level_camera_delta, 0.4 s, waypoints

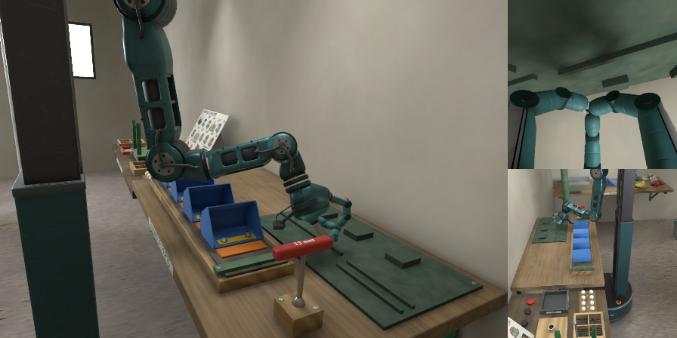R 217 334 721, 69 68 23, 21 -50 84, 8, tips 0 -15 136, 4 3 135, -14 8 137. Base. Camera 1242, 1 26 97, 100 -4 0

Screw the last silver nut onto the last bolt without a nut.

R499493497541566467496t500502499i500500500m503499499 B500500500
